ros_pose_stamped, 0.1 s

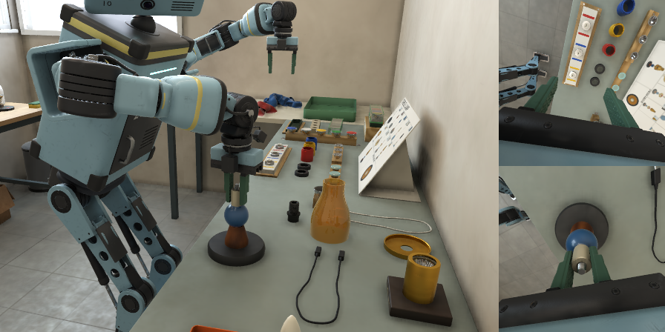R 463 -276 142, 0 0 -100, 98 -19 0, 25. L 426 431 361, 1 0 -100, 100 8 1, 74. Base. Camera 709 -1115 529, -24 91 -33, 97 26 2
right_pose: {position: {x: 0.4628, y: -0.2763, z: 0.1423}, orientation: {x: -0.771, y: -0.637, z: -0.001, w: 0.001}}
right_gripper: {position: 0.0249}
left_pose: {position: {x: 0.4262, y: 0.4313, z: 0.3610}, orientation: {x: 0.680, y: 0.733, z: 0.002, w: 0.004}}
left_gripper: {position: 0.0742}
base: {forward: 0.0000, left: 0.0000, turn_left: 0.000}

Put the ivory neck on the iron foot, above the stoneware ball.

right_pose: {position: {x: 0.4628, y: -0.2764, z: 0.1423}, orientation: {x: -0.771, y: -0.637, z: -0.001, w: 0.001}}
right_gripper: {position: 0.0549}
left_pose: {position: {x: 0.4264, y: 0.4312, z: 0.3612}, orientation: {x: 0.680, y: 0.733, z: 0.002, w: 0.004}}
base: {forward: -0.0001, left: 0.0000, turn_left: 0.000}
